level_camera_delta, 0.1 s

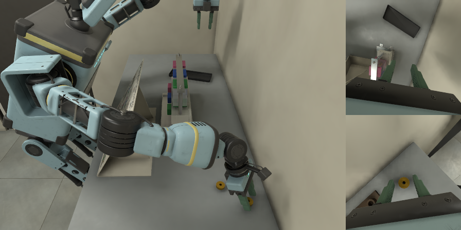R 237 666 440, 37 90 -21, -49 0 -87, 50. L 146 347 1152, 0 100 0, 100 0 0, 41. Base. Camera 690, 0 60 80, 100 0 0

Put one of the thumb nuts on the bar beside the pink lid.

R500505500501500500500 L500500500 B500500500
